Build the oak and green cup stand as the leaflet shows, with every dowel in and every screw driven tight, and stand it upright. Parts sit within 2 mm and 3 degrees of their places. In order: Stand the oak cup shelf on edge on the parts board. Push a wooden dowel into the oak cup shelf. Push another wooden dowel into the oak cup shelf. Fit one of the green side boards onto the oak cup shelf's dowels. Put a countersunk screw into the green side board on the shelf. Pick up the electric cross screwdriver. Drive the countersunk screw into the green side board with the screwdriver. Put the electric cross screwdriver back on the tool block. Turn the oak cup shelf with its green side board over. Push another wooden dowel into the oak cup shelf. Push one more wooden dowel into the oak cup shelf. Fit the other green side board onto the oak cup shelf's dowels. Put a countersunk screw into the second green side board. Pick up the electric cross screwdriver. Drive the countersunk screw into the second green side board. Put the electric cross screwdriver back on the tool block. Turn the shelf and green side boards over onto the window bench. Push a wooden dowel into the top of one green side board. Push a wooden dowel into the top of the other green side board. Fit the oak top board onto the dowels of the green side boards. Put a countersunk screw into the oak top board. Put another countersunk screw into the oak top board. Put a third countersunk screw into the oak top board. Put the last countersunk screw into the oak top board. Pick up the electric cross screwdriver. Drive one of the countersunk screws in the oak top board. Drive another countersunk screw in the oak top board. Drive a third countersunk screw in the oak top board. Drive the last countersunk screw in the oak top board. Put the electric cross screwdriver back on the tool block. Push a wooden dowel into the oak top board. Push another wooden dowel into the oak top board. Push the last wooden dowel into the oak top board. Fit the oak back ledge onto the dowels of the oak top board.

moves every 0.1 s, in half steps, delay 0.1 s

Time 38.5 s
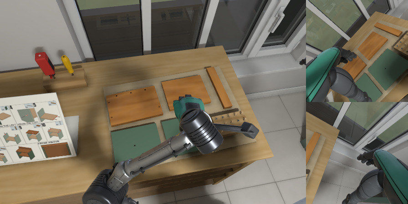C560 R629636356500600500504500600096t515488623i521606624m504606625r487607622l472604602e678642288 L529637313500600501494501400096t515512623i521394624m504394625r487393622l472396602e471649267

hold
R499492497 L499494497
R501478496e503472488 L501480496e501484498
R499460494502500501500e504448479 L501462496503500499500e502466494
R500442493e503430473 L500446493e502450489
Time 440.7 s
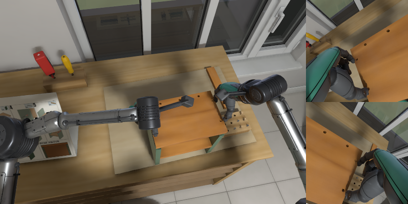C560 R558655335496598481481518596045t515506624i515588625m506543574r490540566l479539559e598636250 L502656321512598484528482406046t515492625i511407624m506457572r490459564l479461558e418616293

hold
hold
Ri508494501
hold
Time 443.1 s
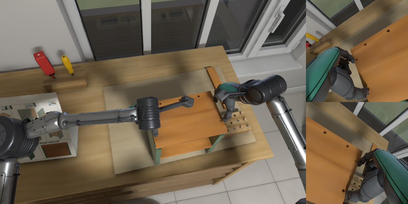C560 R558655335496598481481518596044t515506624i515587625m506543574r490540566l479539559e598636250 L502656321512598485528482406046t515492625i511407624m506457572r490459564l479461558e418616293

Ri509494501
Lt500498500i504509501
R484500495i509494501 L512496496t500492500i504514501m500500499r500500499l500499499
R488500497i509494501 L509496497t500485499i504521500m500500497r500500497l501499498
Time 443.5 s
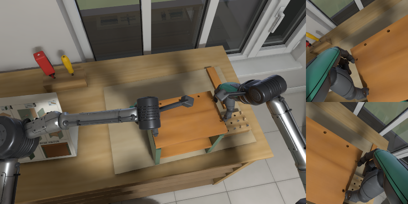C560 R558655335496598481481518596044t515506624i515587625m506543574r490540566l479539559e598636250 L502656321512598484528482406045t515492625i511407624m506457572r490459564l479461558e418616293

R492500497499490502500 L508498496t500504500i504505501m500500502r500500502l500500502
R493500496499490502500 L506498494i504503501r500500502l500500502
R495500497 L504496493i504500501
R495500497i506496501 L502498497i505501501r500500501l500500501
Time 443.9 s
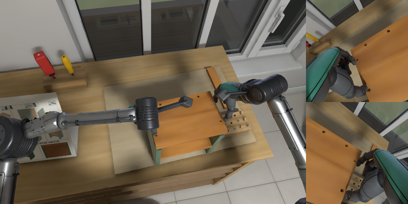C560 R559655335496598481479518596043t515506624i518586626m506543574r490540566l479539559e598636250 L501656320512598484527482406040t515490625i512412625m506457573r490459565l478461559e417617293

Ri505497501 L504498498
Li506503501
R498498499500500500500i503497500 L498498499500500500500
Ri503498500 Li507503501
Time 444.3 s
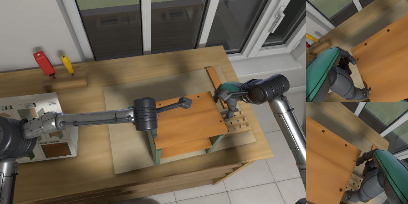C560 R559655336496598481478518596044t515506624i520586626m506543574r490540566l479539559e598636250 L501656320512598484526481405045t515494625i512411625m506457574r490459566l478461560e416617293

Ri502498500 L503500499i506503501
R497500498i500499500 Li504503500
Ri500499500
Ri500500499
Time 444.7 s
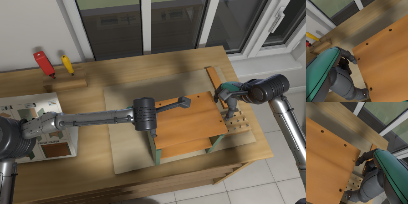C560 R559655336496598481479518596043t515506624i520585626m506543574r490540566l479539559e598636250 L500656320512598484528482406045t515494625i516413626m506457574r490459566l478461560e416617293

R495500497i500500499 L508498498
R492500495499494502500i499501500 L513498499501506498500
R490500493 L514496497502508497500i503502501
R495500497499494502500i499500500 L509496497i503502501
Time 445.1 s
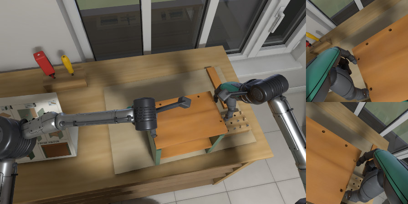C560 R559655335496598481478518596044t515506624i517586625m506543574r490540566l479539559e598636250 L500656320512598484527482405045t515494625i515413625m506457574r490459566l478461560e416617293

R499500497 L505498496
R503500499 L502498497
R507500500 L499498497i504504500
R509496501 L498496496
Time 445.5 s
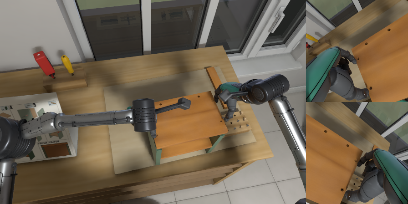C560 R559655335496598480476518595044t515506624i515587625m506543574r490540566l479539559e598637250 L500656320513598485525482405045t515494625i515412626m506457574r490459566l478461560e416617293

R507488500 L498486496
R504472501502500501500i500501500 L499470497
R498466499504500501500i499501500 L504464501504502501500i501502500
R488476497509500501500 L512474503509502504500i498499500e512474493
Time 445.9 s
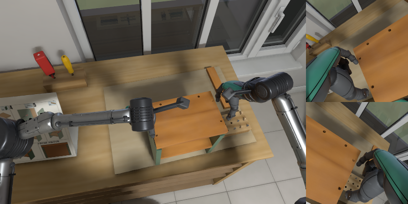C560 R560652335496598481476518595044t515506624i516587625m506543574r490540566l479539559e598636251 L500653319513598485524482405044t515494625i518415626m506457574r490459566l478461560e415616292

R477490495513502502500 L520490506514502504500i497498500e520468492
R472502491518502502500 L526502508517502507500e527470491
R472510491519500503500 L525510509517500507500e526478493
R476516494517500504500 L522514507516500505500i499499500e523494498
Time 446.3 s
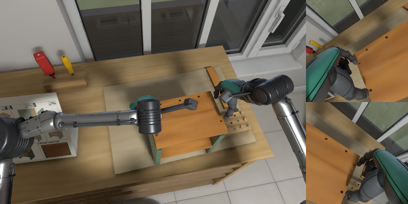C560 R556650335495599490476509597044t515506624i515588625m506543574r490540566l479539559e599636248 L503651321509599493524491403044t515494625i516414626m506457574r490459566l478461560e419610291

R483518496511502502500 L514518504512500503500e514500500
R491520499 L506522502
R496520499502500501500 L502520501
R498520499 L500518500
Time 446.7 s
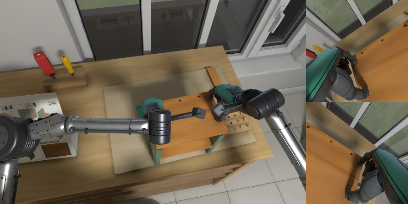C560 R552653334493600498477500597044t515506624i515588625m506543574r490540566l479539559e601637244 L506654323507600502524500403045t515494625i515413626m506457574r490459566l478461560e423610291

R501518498 L500516500
R500520500 L500520500
R502526501t501500500 L499524502
R502530501 L499528502
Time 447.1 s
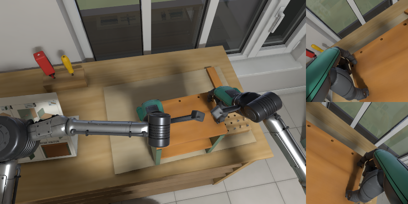C560 R552655334493600499477499597044t515507624i515588625m506543574r490540566l479539559e602638243 L506657322507600503523501403045t515494625i515412625m506457574r490459566l478461560e423611291

R502532501i501498500 L499530502
R501534503i501498501 L501534503i500501500
R501538503 L501538503t499500500
R501540503t502499501i501497501 L501540503
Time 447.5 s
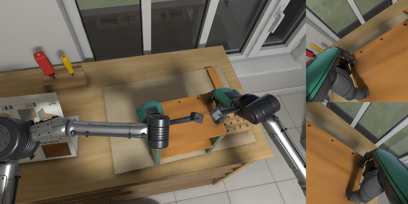C560 R552657334493600499477499597044t514507624i515589625m506543574r490540566l479539559e602638242 L506658322508600503523501403045t515494624i515412625m506457574r490459566l478461560e422612292

R501544503 L501542503i500502500
R501548503 L499546504
R502550504 L499548504t499500500
R502548504i501496500 Li500503501
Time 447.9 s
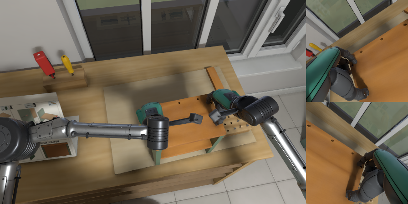C560 R552659334493600500477499597044t514507624i515589626m506543574r490540566l479539559e602638242 L506660322508600503524501403045t515494624i515412625m506457574r490459566l478461560e422613292

Rt503498500 L502546504
hold
Ri501495500 Li499504501
R502542504t504498501 L501542506
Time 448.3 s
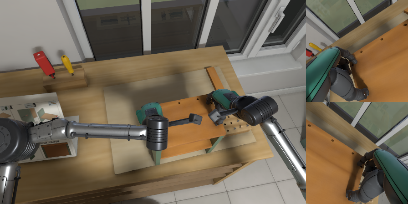C560 R552659334493600499477499597044t514507624i514589625m506543574r490540566l479539559e602638242 L506660322509600503524501403045t515494624i515411625m506457574r490459566l478461560e422613292

R502522504t504498501i501494501 L499522504
R506498506 L498498503t498499501i499504500
R513472506t504497500i502493501 L492472502e490480493
R518448505t500499500 L481448497t499500500i499504500e481470490
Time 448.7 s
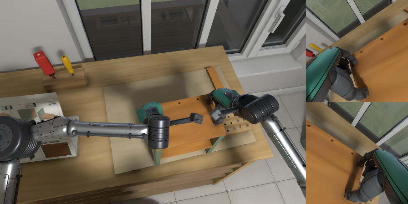C560 R553659334493600498477501597044t517505625i515585626m506543574r490540566l479539559e602639242 L506659322507600502523500403043t514494624i515414626m506457574r490459566l478461560e422613292

R525432502t498501500i500501500 L472434489t501500500i500499500
R528438501i499504500 L468438486i500498500
R519462503t498501500 L478462493i501497500
L493488500
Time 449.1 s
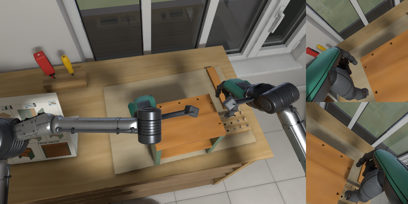C560 R558646335493600499477500597043t516506625i516586626m506543574r490540566l479539559e601636244 L500647321507600502524501403043t515493625i514414626m506457574r490459566l478461560e418607290

hold
hold
hold
hold
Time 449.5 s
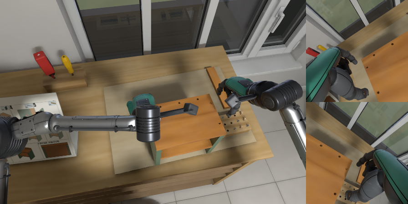C560 R558646336493600498477500597044t515506625i515587626m506543574r490540566l479539559e601636245 L500647321507600502524500403044t515493625i515413626m506457574r490459566l478461560e417607289

R498500499 L498500499
R498500499 L498500499
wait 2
Ri500501500
Rt500498500i501504500m500500504
Rt500493500i503506500m499505522
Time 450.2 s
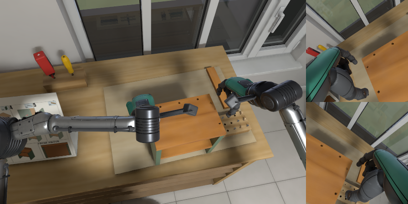C560 R558646335493600498477500597044t515506625i515587626m506543574r490540566l479539559e601636245 L500646321507600502524500403044t515494625i515413626m506457574r490459566l478461560e417607289

R500502500t500490500i505514499m499528544
Rt501488499i506513499m500551544
Rt500489499i505509499m501551527
Rm501533508
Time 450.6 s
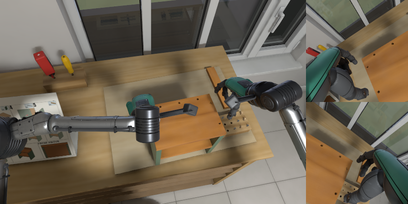C560 R558646335493600498477500597073t515496624i520600625m505568618r490540566l479539559e601636245 L500646321507600502524500403044t515494625i515413626m506457574r490459566l478461560e417607289

Rt500495499i502501500m501514500
Ri501501500m500509500
Ri500502500
Rm500504500 Lt500502500i500497500m500500504r500501501
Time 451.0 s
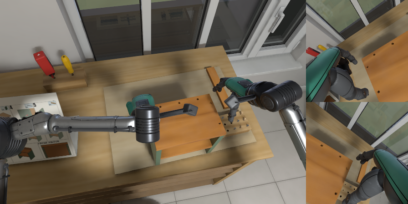C560 R558646335493600498477500597096t515488623i524604625m506601625r490540566l479539559e601636245 L500646321507600502524500403044t515494625i515413626m506457574r490459566l478461560e417607289

Ri500501500 Lt500508500i502491500m499497520r500503512l501502505
Lt500514500i504488500m498477542r499492537l501500525
Lt500516499i505489500m498445545r496458553l497476545
Lt500511498i504490498m499447529r498432541l492441539
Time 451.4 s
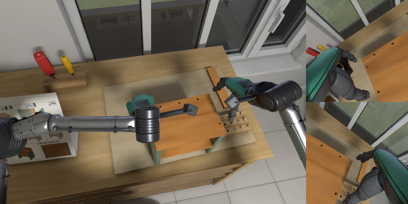C560 R558646335493600498477500597096t515487623i523604625m506606626r490540566l479539559e601636245 L500647321507600502524500403052t515498625i516407626m506456587r490462573l479462563e417607289

Lm500464508l492437516
Lm500482500r500475501l496462498
Lr500491498l500485493
Lm500495500
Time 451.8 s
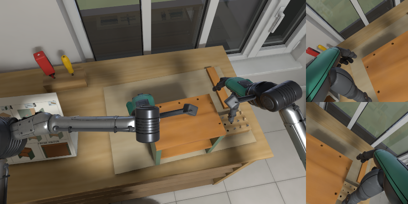C560 R558646335493600498477500597096t515487623i524605624m506606625r490540566l479539559e601636245 L500647321507600502524500403096t515512623i521395624m504399625r487397623l472402606e417607289

R503500502500498500500t500503501i500495501m500497500 L495502504501498498500t500493502i500508502m500503500r500500499l500503502
R519506510501486498500t500508502i500489501m500492500 L469508530509490497500t500487502i500513502m500510500r500509500l500509504
R538510518502474497500t500512502i500486501m500488500 L440514559519478493500t500485501i500516501m500511500r500512500l500510504
R547514524502468497500t500511501i500489500m500488500 L423518574524472489500t500489500i500511500m500511500r500511500l500508503
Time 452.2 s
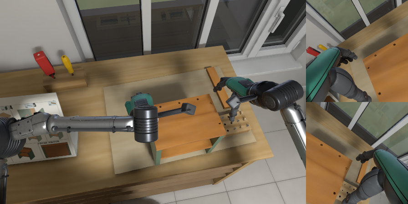C560 R559646336493600498475500597096t515489623i524602625m506605625r490540566l479539559e601636245 L499647322508600503525501403096t515509624i521399625m504396626r487396622l472401605e415607289

R548514525502466497500t500510500i500489500m500488500 L421518577524472489500t500491500i500510500m500512500r500511500l500509502e441512492
R548516525502466497500t499509499i500490500m500488500e492500519 L422518575524472489500t500491500i500504500m500512500r500511500
R551514524502468497500t499509500i500489500m500488500 L423518574524472489500t500496500i500504500m500506500r500505500
R551512524502468497500t500510500i500489500m500488500 L423518574524470489500t500497500i500503500m500505500r500505500
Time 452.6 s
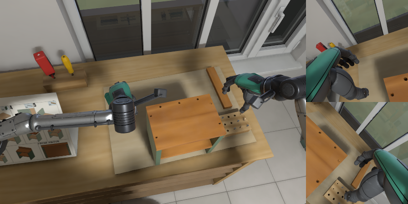C560 R570649341496600498451500587066t515505625i524584626m506587625r490540566l479539559e600637248 L482651340513596523545515412063t515492625i521415626m504413626r487413622l472415610e403610288

R550514526502466497500t500510500i500488500m500488500 L423518577524470489500t500498500i500503500
R550516526503466495500t500509500i500487500m500488500 L423518577524470489500t500500499i500499500m500501500e470520495
R545514522503470495500t500509500i500489500m500488500 L423520577525472490500t500500499i500499500m500501500e476520496
R527508513502480497500t500510500m500494500 L422518575525472490500t500501500i500500499e478522497
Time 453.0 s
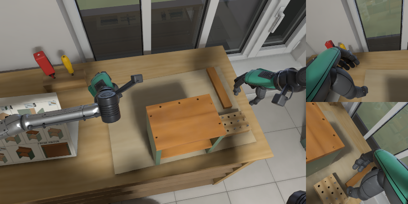C560 R581652347499600499431500573039t515516625i524570626m506572626r490540566l479539559e596637255 L466654356514590542564524427056t515489625i521418626m504418626r487417622l472416610e395615287

R509502504t500511500m500494500 L429518568523474491500t500499501i500502500e487522498
Rt500501499i500498499m500498499 L454512541514482493500t500498500
Rt500500499m500497499r500500499l500500499 L483504515t500498500
Rt500505500m500499500r499500500l499500500
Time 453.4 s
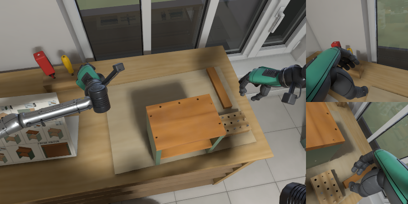C560 R584654349500600500425500566021t515527625i524563626m506564625r490540566l479539559e593636259 L452658370511582556577529443056t515489625i521418625m504418626r487418622l472416610e392619287

Rt500503500r500500499l500500499 L503498499
hold
R500500500t500502500i500501501r500500501l501500500
Rt500502500m500499500r500501500
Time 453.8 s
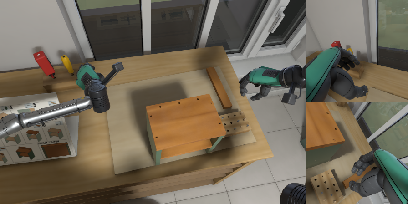C560 R584653349500600500425500566019t515528624i524562625m506563625r490540565l479539559e593636259 L452658371511582557577529444054t515488624i521419626m504418626r487418622l472416610e392620287

R502500501i500501500 L502498501
Rt500502500
Rt500501500r500500501
Rm500501500
Ri500499500
R498498499
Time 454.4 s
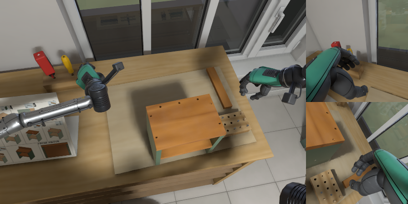C560 R584654349500600500425500566016t515531624i524563625m506562625r490540566l479539559e593636259 L452657371511582557577529444054t515488624i521419626m504418626r487418622l472416610e392620287

R496498499 L497498498 B500499500
R496500499 L495498497 B501498500
R494500498 L494498498 B501497500
R494500498 L494500498 B501496499
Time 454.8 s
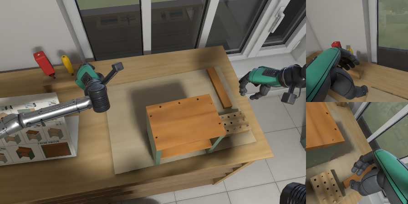C560 R584653349500600500425500566016t515531624i524562625m506563625r490540566l479539559e594636259 L452657371511582557577529444054t515488624i521419626m504418626r487418622l472416610e392620287

R489500498 L489500498 B501495499
R488498497 L486500496 B502495499
R485500497 L484500495 B502494500
R482500498 L482500495 B502493499
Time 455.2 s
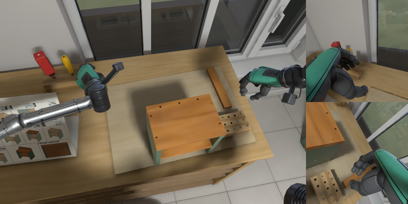C560 R584653349500600500425500567016t515531624i524562625m506563625r490540566l479539559e596637259 L452657371511581557577529443054t515488624i521419626m504418626r487418622l472416610e392620287

R481500497 L479500496500498500500 B503492499
R481498497 L480498494 B503491499
R478500497 L478500493 B503490499
R476500496499498502500 L476500494 B503489499
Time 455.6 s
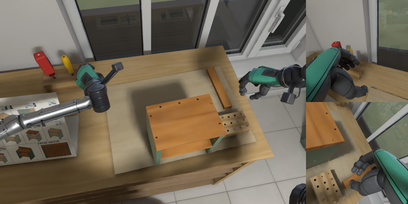C560 R584653349500600500426500567016t515531624i524562625m506563625r490540566l479539559e600637259 L452657371511581557577529444054t515488624i521419626m504418626r487418622l472416610e392620286

R473498494 L474498492 B504488499
R472500496 L471498493e477496487 B504488499
R472500496 L471500493e478496483 B504488498
R470500495 L469500492500498500500e478498483 B504487498
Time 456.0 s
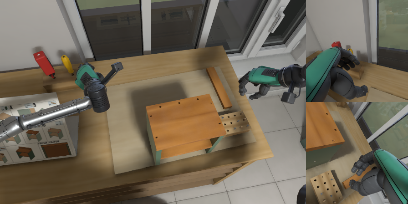C560 R584654349500600500425500566016t515531624i524562625m506563625r490540566l479539559e605638259 L452657371511581557577529444054t515488624i521419626m504418626r487418622l472416610e392620285

R467500492 L466498490 B505486498
R468500494 L467500488 B505485499
R467498495500498500500 L465500491 B505485498
R464500496 L465500491 B505484498
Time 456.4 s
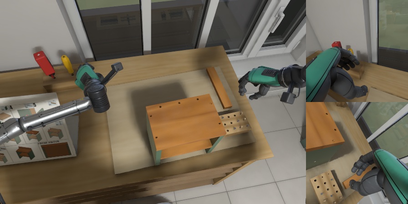C560 R584653349500600500425500567016t515531624i524562625m506563625r490540566l479539559e612639259 L451657371510581557577529444054t515488624i521419626m504418626r487418622l472416610e393621283

R463500495 L463498490 B505484498
R461500494 L462500489 B505484499
R462500492e501496498 L462500489500498500500 B505484498
R461498494 L462500489 B506483498
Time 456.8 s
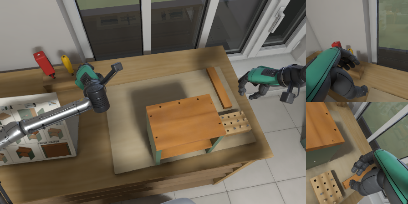C560 R583654349500600500425500566016t515531624i524562625m506563625r490540566l479539559e618640261 L451657371511581557577529444054t515488624i521419626m504418626r487418622l472416610e395622280

R461498494 L462498489 B506483498
R461500494500498500500 L462500489 B505483498
R461500494 L461500491e476502470 B505483498
R459498493 L460498488e478502471 B506483498
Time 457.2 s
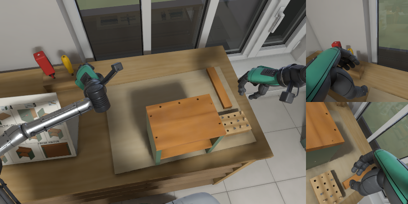C560 R583654349500600500425500566016t515531624i524562625m506563625r490540566l479539559e626639262 L451657371511582557577529444054t515488624i521419626m504418626r487418622l472416610e397624277

R459498493 L460498488500498500500e478504471 B506483498
R460500495500498500500 L461502491e480508472 B505483498
R463498495 L461500491 B505483498
R462500492 L460500488 B505483498
